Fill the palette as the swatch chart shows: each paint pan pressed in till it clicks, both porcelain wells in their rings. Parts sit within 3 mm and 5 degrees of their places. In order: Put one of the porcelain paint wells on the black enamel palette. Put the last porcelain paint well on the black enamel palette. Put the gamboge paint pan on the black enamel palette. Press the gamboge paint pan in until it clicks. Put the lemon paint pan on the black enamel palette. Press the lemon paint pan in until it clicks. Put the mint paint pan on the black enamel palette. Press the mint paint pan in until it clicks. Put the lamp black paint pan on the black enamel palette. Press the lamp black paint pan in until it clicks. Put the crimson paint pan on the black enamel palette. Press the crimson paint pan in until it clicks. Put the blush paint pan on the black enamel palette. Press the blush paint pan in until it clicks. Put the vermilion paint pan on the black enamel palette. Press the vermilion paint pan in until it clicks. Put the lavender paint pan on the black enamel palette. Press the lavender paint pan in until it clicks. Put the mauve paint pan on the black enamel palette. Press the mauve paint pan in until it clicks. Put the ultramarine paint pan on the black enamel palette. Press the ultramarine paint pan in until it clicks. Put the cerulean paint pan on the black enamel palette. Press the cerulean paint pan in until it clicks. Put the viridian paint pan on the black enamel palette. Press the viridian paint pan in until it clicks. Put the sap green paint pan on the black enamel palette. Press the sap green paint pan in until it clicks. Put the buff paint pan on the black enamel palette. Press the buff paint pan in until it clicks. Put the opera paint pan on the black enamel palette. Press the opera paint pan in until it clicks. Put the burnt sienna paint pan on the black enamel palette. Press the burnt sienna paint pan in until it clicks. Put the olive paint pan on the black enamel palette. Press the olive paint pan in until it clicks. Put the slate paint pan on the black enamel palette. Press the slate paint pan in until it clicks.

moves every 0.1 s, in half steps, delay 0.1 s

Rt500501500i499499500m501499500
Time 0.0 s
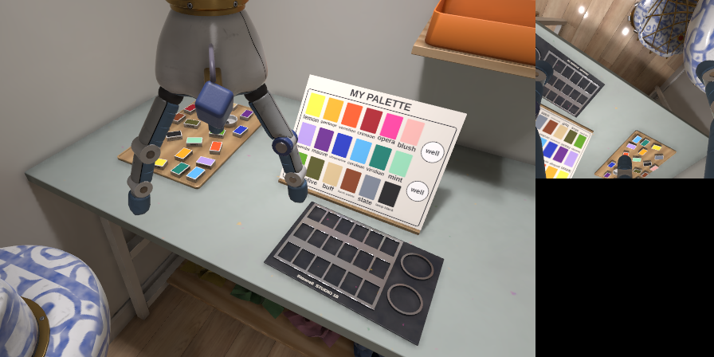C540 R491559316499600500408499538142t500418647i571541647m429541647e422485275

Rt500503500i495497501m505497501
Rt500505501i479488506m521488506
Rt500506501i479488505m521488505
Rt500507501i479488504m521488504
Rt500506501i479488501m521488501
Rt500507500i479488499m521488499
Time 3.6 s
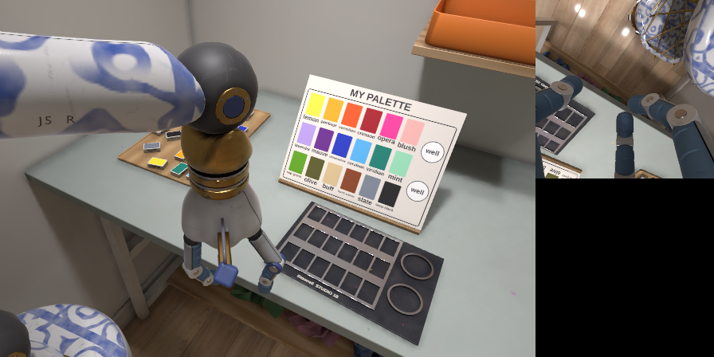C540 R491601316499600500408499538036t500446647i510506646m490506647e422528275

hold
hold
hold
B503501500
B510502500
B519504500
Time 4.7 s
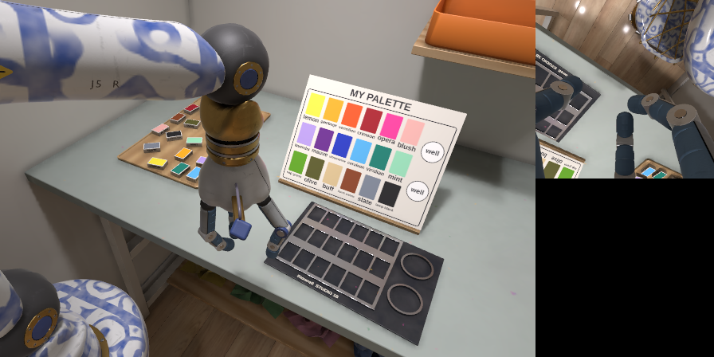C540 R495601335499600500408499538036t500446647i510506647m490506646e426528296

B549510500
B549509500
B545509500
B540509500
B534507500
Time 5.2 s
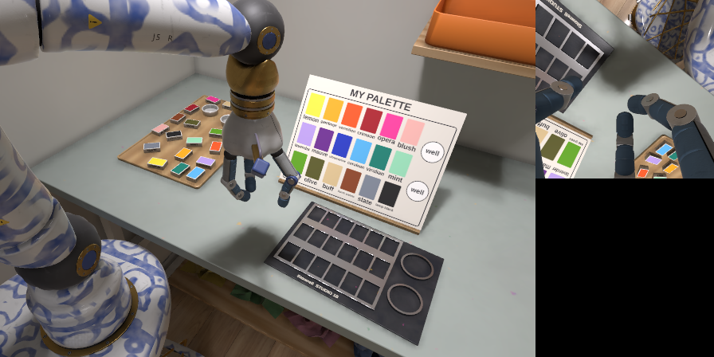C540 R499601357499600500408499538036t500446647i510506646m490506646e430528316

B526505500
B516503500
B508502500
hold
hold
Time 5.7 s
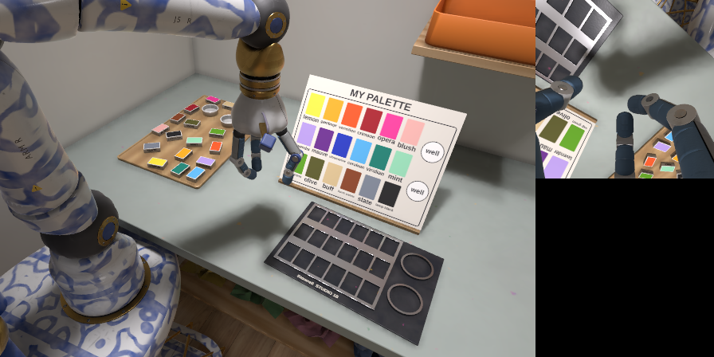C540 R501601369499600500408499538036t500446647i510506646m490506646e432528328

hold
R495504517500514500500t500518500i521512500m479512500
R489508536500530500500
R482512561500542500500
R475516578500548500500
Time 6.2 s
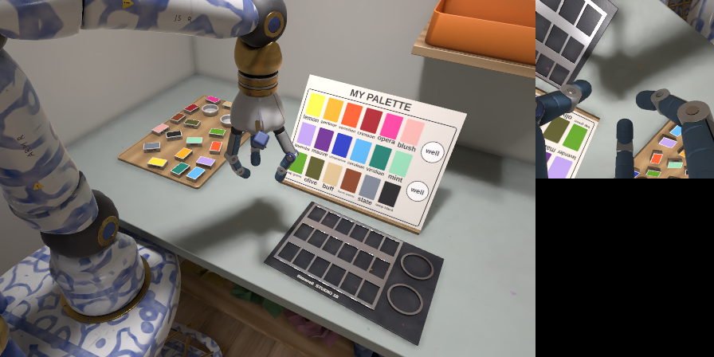C540 R500602373499600500412500547047t500459647i523513647m477513647e433527330

R470520593502550501500
R468520599502550501500
R467522603502552501500
R467522603502552501500
R467522603502550499500
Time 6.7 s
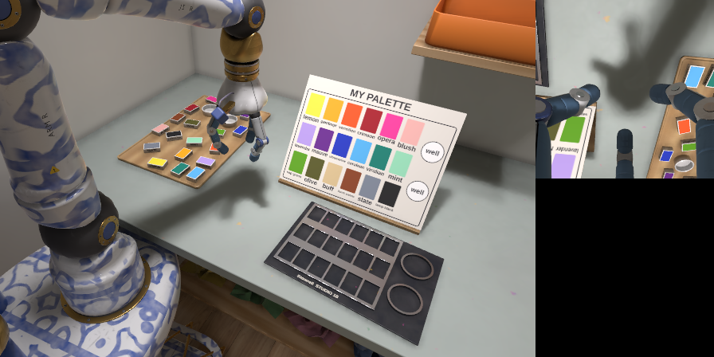C540 R493607396499600499442500581056t500464647i531518647m469518647e435526342

R467520603502550499500
R467520603504550501500
R469522603504550501500
R470522602502550501500
R467520603502550499500
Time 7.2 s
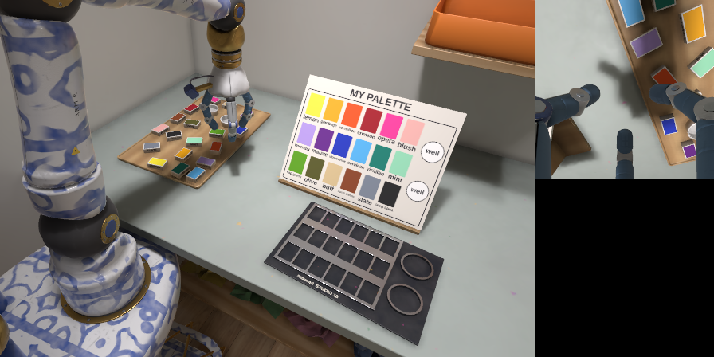C540 R483614426499600499489501599056t500464647i531518647m469518647e439528364

R467520603502550499500
R467522603502552501500
R468522601502550501500
R468520601504550499500
R467520603504550499500
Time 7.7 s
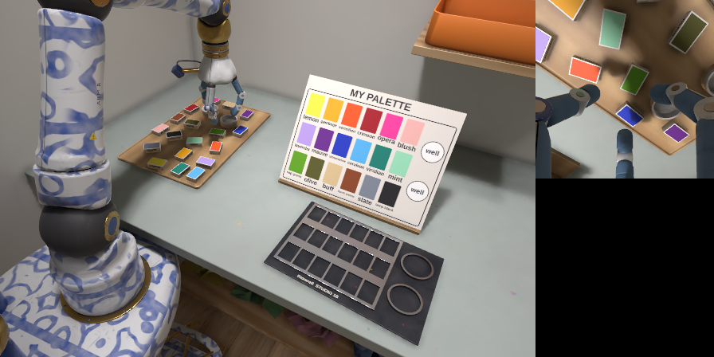C540 R475619453500600499535501594056t500464647i531518647m469518647e439536385

R470520602502550499500
R471520596502550501500
R476516580502548501500
R482512559502542499500
R488508540504532499500
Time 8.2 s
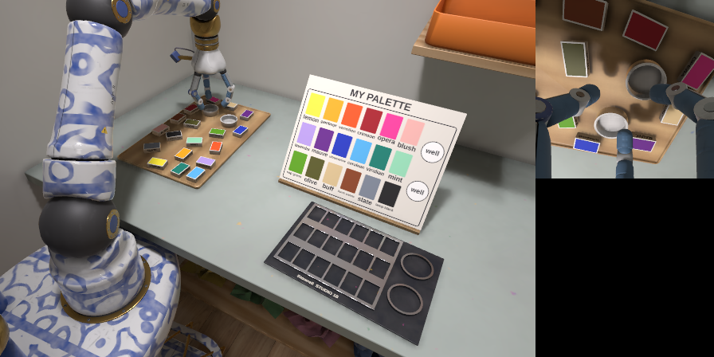C540 R467624477500600498573501569056t500464647i531518647m469518647e437550404

R494502521504518499500
R498500508502506501500e492506506
hold
hold
R503516497
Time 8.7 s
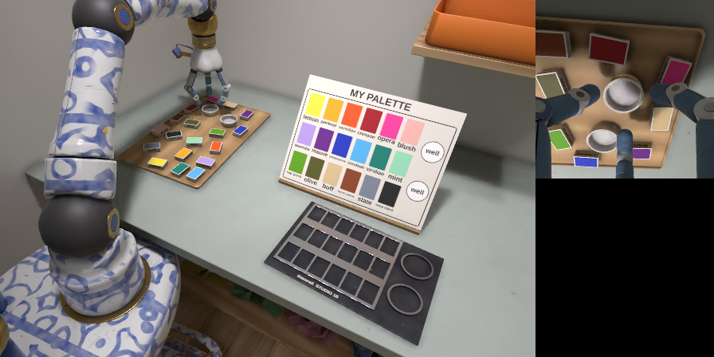C540 R466625480500600500580500560056t500464647i531518647m469518647e436552406

R502532494
R501536496
R501530498
R500518500
hold
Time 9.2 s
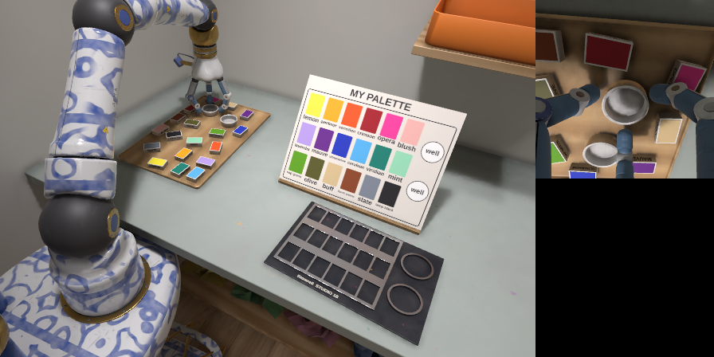C540 R466633480500600500580500560056t500464647i531518647m469518647e435552407

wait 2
Rt500503501i498499501m502499501
hold
Rt500504500
Rt500505500i497498500m503498500
Rt500505499i496498499m504498499
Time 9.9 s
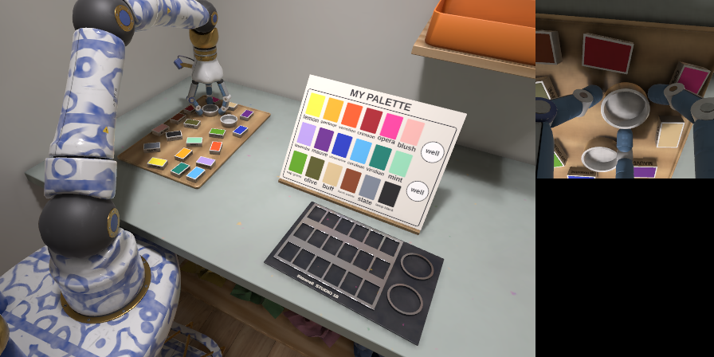C540 R466633480500600500580500560052t500467647i530517647m470517647e435552406

Rt500505499m504498499
Ri496498500m503498500
Rt500504500i497498500m503498500
Rt500504500
Rt500505500i496497499m504497499
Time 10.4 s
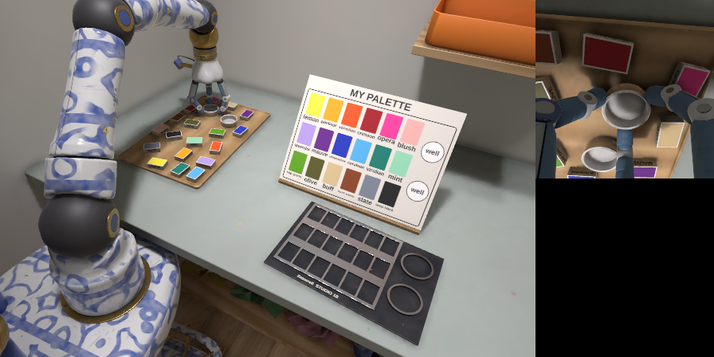C540 R466633480500600500580500560045t500472647i527516647m473516647e435552406

Rt500506499
Rt500506498i496496499
R500498500t500505498m504496499
R501484498
R501470496
R506468481
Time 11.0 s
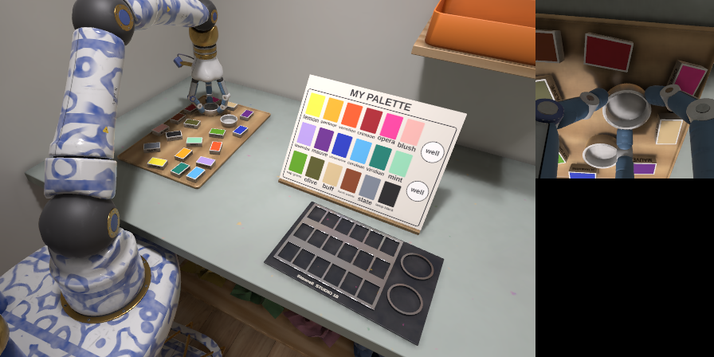C540 R466631479500600500580500560043t500473647i527515648m473516648e435552406

R511474462
R519478435500502500500
R526484414
R532490401
R535494396
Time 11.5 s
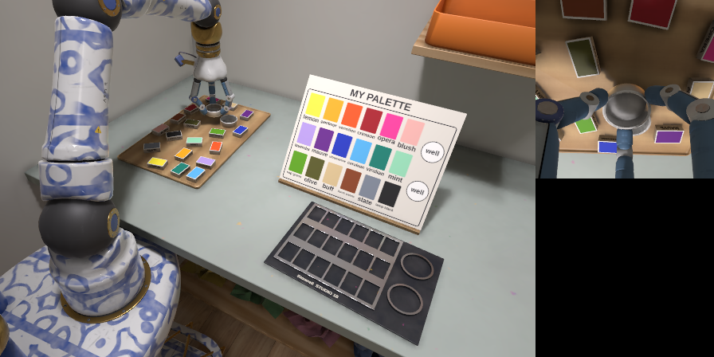C540 R472625462500600501580500560043t500473647i527515648m473515648e435540392

R537498396498502499500
R540500395
R540500401
R542498400498502499500
R543498404
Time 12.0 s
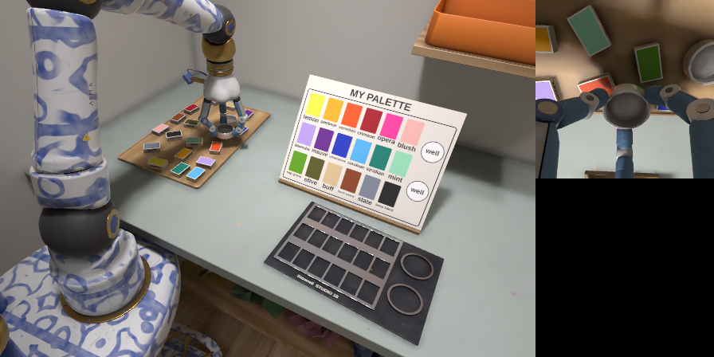C540 R481625437500600501581499559043t500473647i527515648m473515648e437532376

R544500407
R546500409498502501500
R547498412
R548498416498502499500
R550500417
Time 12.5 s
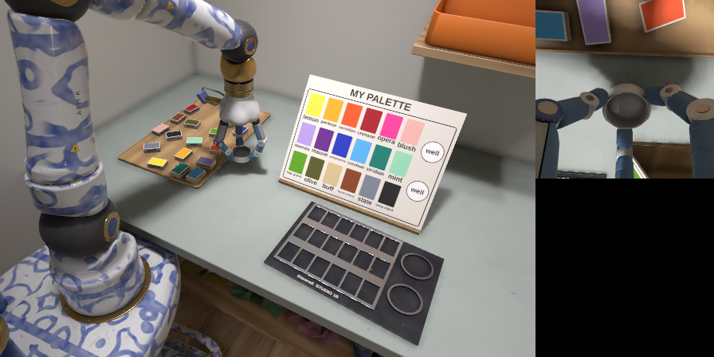C540 R494625411500600501582500557043t500473647i527515648m473515648e440528360

R551500419
R554500422498502499500
R553500426
R555500427
R557498427498502499500
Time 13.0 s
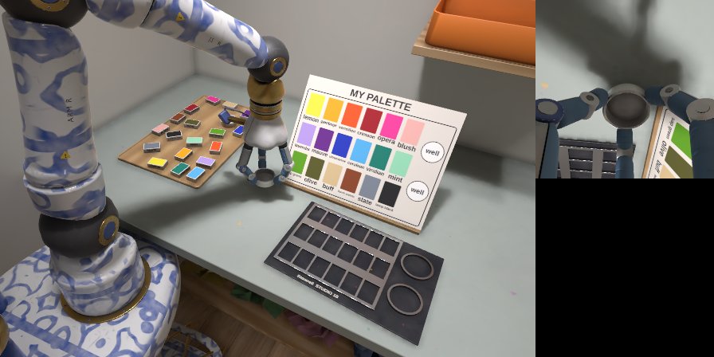C540 R506625393500600501582500557043t500473647i527515648m473515648e441527357

R558498432
R557500436
R558500438
R562500439
R561500443499502498500e538516532
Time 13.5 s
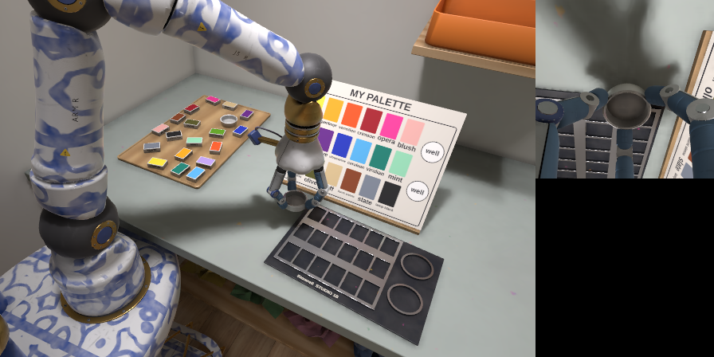C540 R523625374499600501583500556043t500473647i527515648m473515648e449530361

R565500444e545518532
R564500446498502499500
R567500449
R567500451
R568500454499502498500
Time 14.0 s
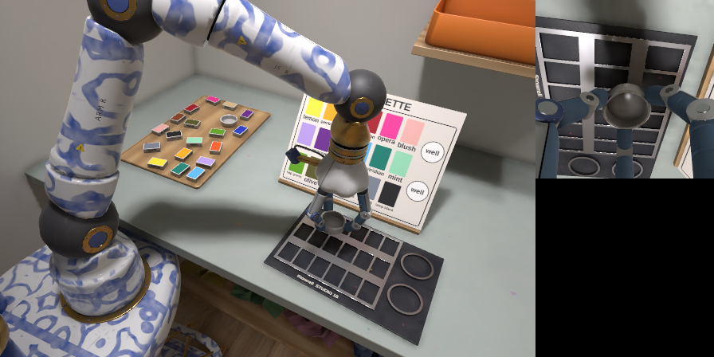C540 R538625361499600500583501555043t500473647i527515648m473515648e461534367

R571500457
R572498461
R572500463
R573500465501502498500
R575502466
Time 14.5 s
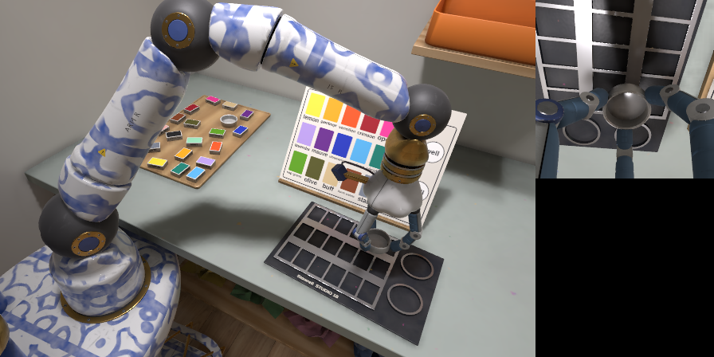C540 R557625350499600500584501554043t500473647i527515648m473515648e478543368

R571506471
R561510477
R548514485
R532514491501502498500
R516508496
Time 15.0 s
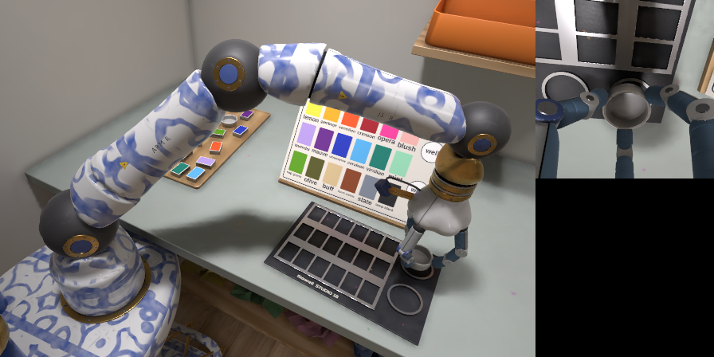C540 R573628344499600500585500553043t500473647i527515648m473515648e495557362

R504502499
R500500500
hold
hold
R499500504
R500504506
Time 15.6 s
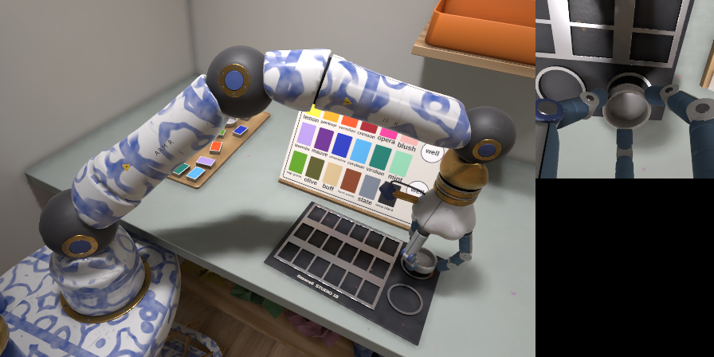C540 R574628344500600501585500553043t500473647i527515648m473515648e495557362

R501508504498500499500
R501512502
R500514500
R500514500
R500512500
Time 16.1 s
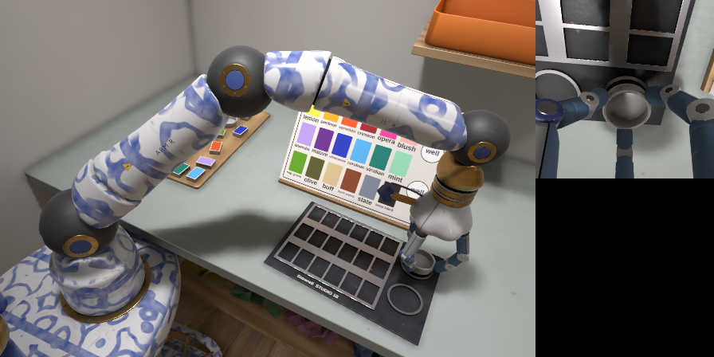C540 R574631345500600500585500553043t500473647i527515648m473515648e495558363

R500508500
hold
hold
hold
Rt500498499i503502500m497502500
hold
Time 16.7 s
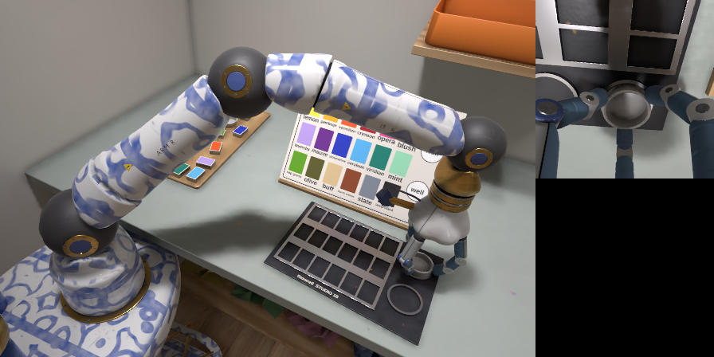C540 R574633345500600500585500553043t500473647i527515648m473515648e496558363

Rt500498499
Rt500496500i503502500m497502500
Rt500495500
Rt500495500i502501499m498501499
Rt500495500i502501499m498501499
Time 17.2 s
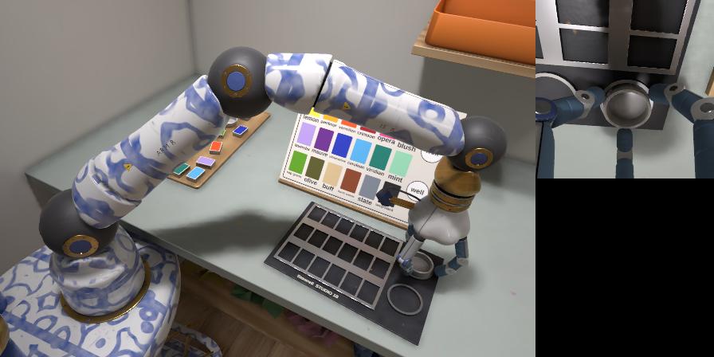C540 R574632345500600500585500553054t500468646i531518648m469518648e496558363

Rt500495500i501501499m499501499
hold
hold
hold
hold
R500484500t500501500i498499500m502499500
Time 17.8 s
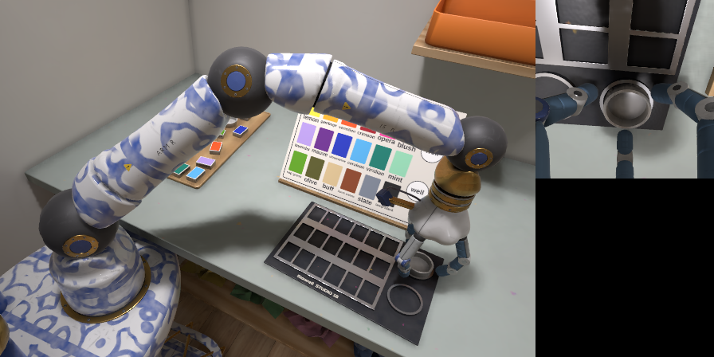C540 R574632345500600500585500553059t500462646i532519647m468519647e496558363

R498470501t500505499i493496498m507496498
R484468504t500501500i498499500m502499500e486486506
R471474508t500506499i493496498m507496498e475476513
R454482513500498500500t500499501i503501501m497501501e459462517
R440486518e447454518
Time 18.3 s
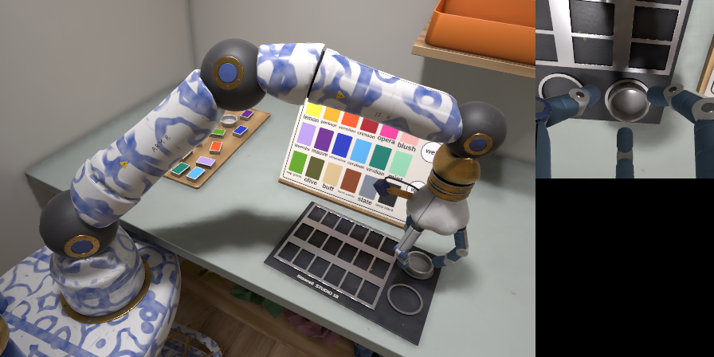C540 R570626346501600500585500553048t500466646i527516645m473516646e490552365

R429492523e439452517
R426496526e435454514
R426498530499498502500i501501500m499501500
R427500535
R430500540
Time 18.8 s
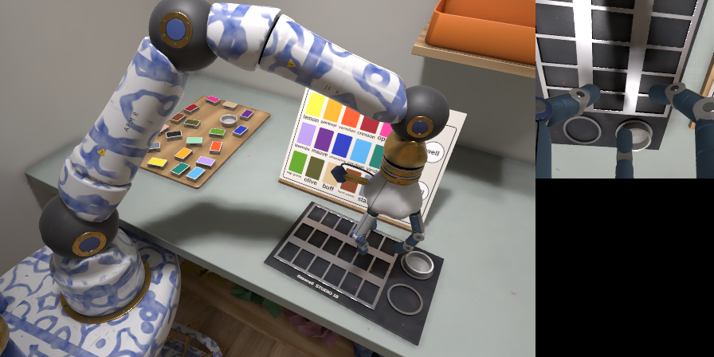C540 R553625352501600500584499554055t500464647i531517647m469518647e475542368

R431500542501498502500
R432498545
R434498547
R435500551
R438500555499498502500
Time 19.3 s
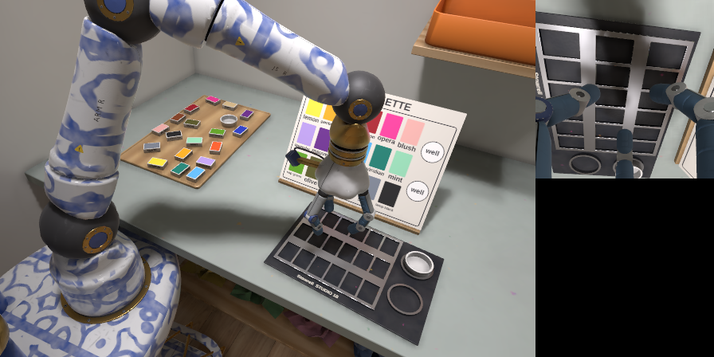C540 R534625364501600500583499555056t500464647i531518647m469518647e456532365

R439500559
R441500559
R444500563
R445498567501498502500
R443498571
